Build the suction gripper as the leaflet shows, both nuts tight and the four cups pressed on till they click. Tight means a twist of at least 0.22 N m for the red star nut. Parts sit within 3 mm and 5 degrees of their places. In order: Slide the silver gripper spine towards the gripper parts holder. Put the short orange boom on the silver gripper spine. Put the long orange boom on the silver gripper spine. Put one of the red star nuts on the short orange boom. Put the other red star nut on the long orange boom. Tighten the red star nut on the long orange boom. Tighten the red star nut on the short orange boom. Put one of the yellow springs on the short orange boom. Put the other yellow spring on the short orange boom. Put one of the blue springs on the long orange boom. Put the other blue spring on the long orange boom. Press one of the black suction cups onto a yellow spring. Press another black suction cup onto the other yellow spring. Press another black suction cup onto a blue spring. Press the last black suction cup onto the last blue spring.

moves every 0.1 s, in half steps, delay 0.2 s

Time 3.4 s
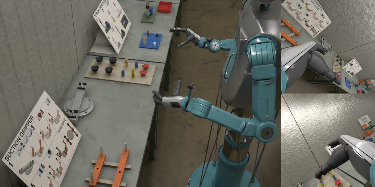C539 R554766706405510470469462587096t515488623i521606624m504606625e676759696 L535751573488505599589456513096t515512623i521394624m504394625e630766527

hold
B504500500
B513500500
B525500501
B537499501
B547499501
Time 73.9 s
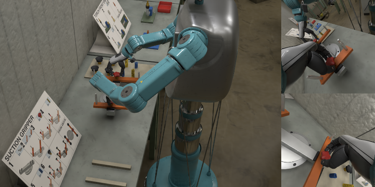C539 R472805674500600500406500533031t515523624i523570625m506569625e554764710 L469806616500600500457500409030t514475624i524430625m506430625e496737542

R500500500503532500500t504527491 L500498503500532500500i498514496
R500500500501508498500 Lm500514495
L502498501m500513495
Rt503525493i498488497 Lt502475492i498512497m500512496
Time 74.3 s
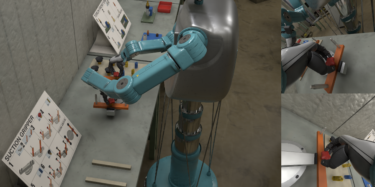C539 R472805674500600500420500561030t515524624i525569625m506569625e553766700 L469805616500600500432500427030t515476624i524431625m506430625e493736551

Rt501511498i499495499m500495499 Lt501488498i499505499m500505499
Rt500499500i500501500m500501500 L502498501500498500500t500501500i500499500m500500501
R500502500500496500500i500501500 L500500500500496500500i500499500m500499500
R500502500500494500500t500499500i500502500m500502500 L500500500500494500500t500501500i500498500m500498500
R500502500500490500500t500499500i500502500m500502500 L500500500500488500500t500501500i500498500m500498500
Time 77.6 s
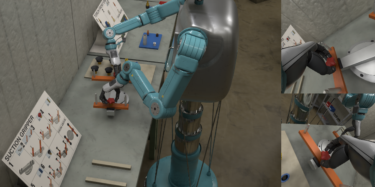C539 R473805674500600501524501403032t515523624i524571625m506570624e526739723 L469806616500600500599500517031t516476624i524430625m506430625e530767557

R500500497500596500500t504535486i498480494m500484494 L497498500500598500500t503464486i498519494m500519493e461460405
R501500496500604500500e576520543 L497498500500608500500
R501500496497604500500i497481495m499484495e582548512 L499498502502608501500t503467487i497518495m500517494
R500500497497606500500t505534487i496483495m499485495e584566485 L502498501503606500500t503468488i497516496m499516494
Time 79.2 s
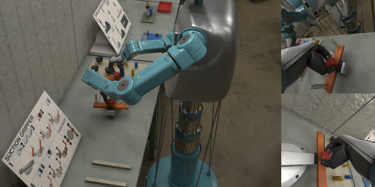C539 R473805674500600500420500561030t515523624i524570625m506568624e554767699 L469806617500600500432500427030t515476624i524431625m506431625e494738551

Rt502514497i499493498m500495498 Lt501487497i499506499m500507498
R500502500500498500500t500499500i500499500m500499500 L500498500500498500500t500499500i500499500m500501500
R500502500500496500500i500501500m500501500 L500498500500494500500t500501500m500499500
R500502500500494500500t500499500i500502500m500502500 L500500500502492501500t500501500i500498500m500498500
R500502500500488500500t500499500i500502500m500503500 L500500500502488501500t500501500i500498500m500498500
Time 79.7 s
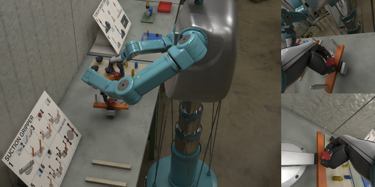C539 R472805674500600500420499559034t515521624i525570625m506569624e554767699 L469805617501600500433500426034t515478625i524429626m506430626e494738551

R500500500500476500500t500498500i500503500m500503500 L500500500500478500500t500502500i500497500m500497500
R500500500500444500500t500492500i500508500m500509501e508484563 L500500500500450500500t501508500i500492500m500492500
R498500499500410500500t500493500i499507500 L500500500500422500500m500493500
R500498500500392500500t500496500m501505500 L500500500500406500500t500505500i500496500
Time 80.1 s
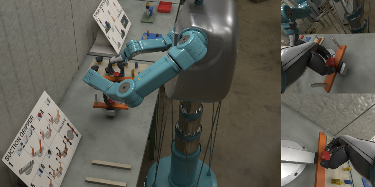C539 R472806674500600501405500532045t515517624i525577625m506576625e555765706 L469806617500600500456500410045t515483625i524423626m506423626e497739545

R501498498498388499500 L500500500500404500500t500501500
R501498498498390499500 L500500500502406501500e545520454
R499498502497392500500 L500500500503408500500e554538471
R499498502497396500500 L500500500503412500500
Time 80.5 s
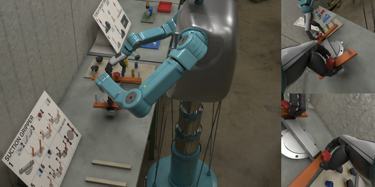C539 R473806673500600502407501463050t515514624i524579625m507579625e552754727 L469806617500600499515499401050t515486625i524421626m506421626e505742533

R497498503498402499500 L500500500500414500500
R497498503498404499500 L499500502500414500500
R499498502498400499500 L498500499500414500500
R500498497498396499500 L498502499499412502500
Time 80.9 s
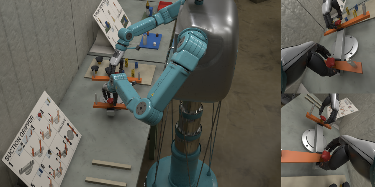C539 R473806674500600502464501407050t515514624i524579625m507579625e540743732 L469805617501600501576500435050t515486625i524421626m506421626e517752534

R500496497498392499500 L498502499497406500500
R500496497498410499500 L500502500497404500500
R500496497498450499500 L501502498497404500500
L503500500497420500500
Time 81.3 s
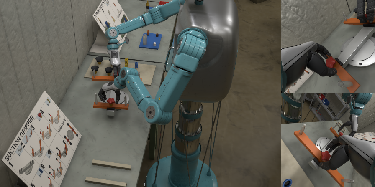C539 R473805674499600500527500404050t515514624i524579625m507579625e526740722 L468805617500600501599500489050t515486625i524421626m506421626e527764548

R502500501 L504500501498458499500
L503502500498488499500
hold
hold
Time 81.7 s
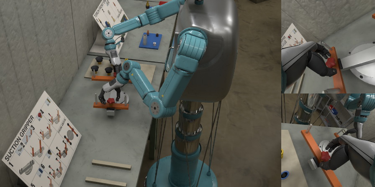C539 R473805674500600500533500406050t515514624i524579625m507579625e524739720 L468805616500600501597500525050t515486625i524421626m506421626e530767559

hold
hold
L502500501
hold
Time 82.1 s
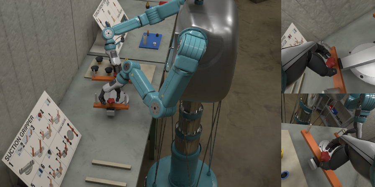C539 R473805674500600500533500406050t515514624i524579625m507579625e524739720 L469805616500600500597500525050t515486625i524421626m506421626e530767559

hold
Rt501504500i500498500m500498500 Lt500497500i500503500m500503500
R500502500500502500500t501509500i500492500m500493500 L500500500500502500500t500492500i500508500m500508500
R500502500500504500500t500513500i500488500m500489500 L500500500500504500500t500488500i500512500m500512500
R500500500500508500500t500507500i500492500m500492501 L500502500500506500500t500497499i500502499m500502499e493496489
R500500500500512500500t500507498i500499499m500499499 L500500500500512500500t501486497i499506499m500506498
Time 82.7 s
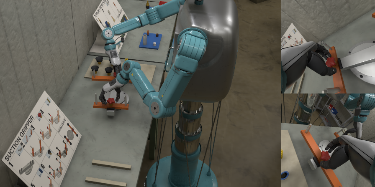C539 R473806674500600500531500405034t515522625i524571626m507571625e524739720 L469805616500600500597500523034t515478625i524429626m506429626e530767559

R500500500500522500500t502521494i499493498m499495497e513498518 L500500500500522500500t502473491i498513496m500511495
R500500500500550500500t504534487i498486495m499488494 L500500500500550500500t502473491i498514496m500513495
R500500497500578500500t504534487i498484495m499487495 L499500502500578500500t502475492m500512496
R500498497500592500500t505536487i497481495m500484495 L499498502502594501500t502472490i498514496m500513495
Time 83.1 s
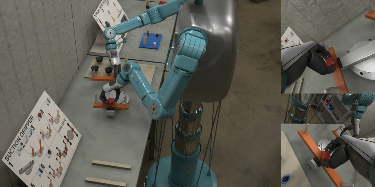C539 R473806674500600501504501400030t515525623i524571625m506570624e528740725 L469806617500600500600500496030t515475624i524430625m506430624e528765553

R500498497499594502500t505535486 L499498502502596501500t503468488i498516496m500515495e453448415
R500500497499594502500 L499498502502594501500t503467487i498517495m500516494
R500500497499592502500t505534487i498483495m500486495 L499498502501594498500
R500500497499592502500t504532488m500487495 L499498502501594498500m500515494
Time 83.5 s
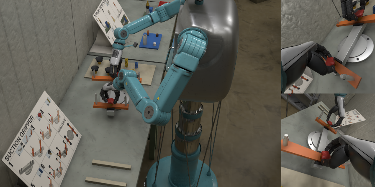C539 R473806674500600501440501420030t515525624i524570625m506569624e541742734 L469806616500600499574500433030t515475624i524430625m506430624e519755536

R500500497499594502500t504531489i498484496m500488496 L500498503503594500500t504469489i498516496m500515495
R498500499499596502500t504529490i497486496 L500498503503594500500
R498500499499594502500t505528491m500489497 L500498503501592498500t503471489i498514496m500513495
R497500500502594501500t505527491 L500498503500592500500t503472490
